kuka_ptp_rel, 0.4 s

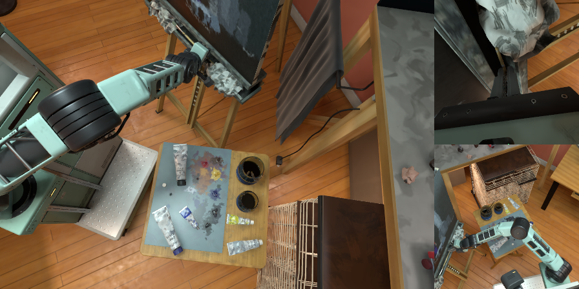R joints -36 57 37 86 131 2 114, 533 550 898, 4 79 -61, -31 -57 -76, 5. Torso joints 625. Camera 758 10 1617, -8 30 -95, 93 36 4

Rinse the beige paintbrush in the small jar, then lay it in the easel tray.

PTP_REL {A1 -6.60, A2 -0.60, A3 -8.29, A4 -2.64, A5 2.67, A6 0.98, A7 0.98}
GRIP(0.0)
